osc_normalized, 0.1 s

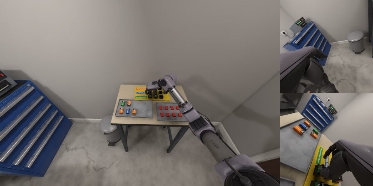R 595 -498 82, 20 -11 -97, 81 58 10, 19, tips 15 22 124, 23 70 125, 5 44 74, -11 40 66, -27 38 59. L 414 301 -8, 0 0 -100, -100 0 0, 96, tips 15 12 123, 26 -105 124, 5 -106 125, -16 -106 122, -40 -102 103. Base. Head -41 45. Camera 221 -54 655, 53 -47 -70, -66 -75 0

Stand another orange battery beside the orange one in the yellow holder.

[-0.005, 0.138, -0.021, 0.015, 0.023, -0.014, 0.60, 0.000, 0.000, 0.000, 0.000, 0.000, 0.000, 0.000, 0.000, 0.000, 0.000, 0.000, 0.000, 0.000, 0.000, 0.000, 0.000, 0.000, 0.000, 0.000, 0.000, 0.000, -1.00, 0.000, 0.000, 0.000, 0.000, 0.000, 0.000, 0.000, 0.000, 0.000, 0.000, 0.000, 0.000, 0.000, 0.000, 0.000, 0.000, 0.000, 0.000, 0.000, 0.000]
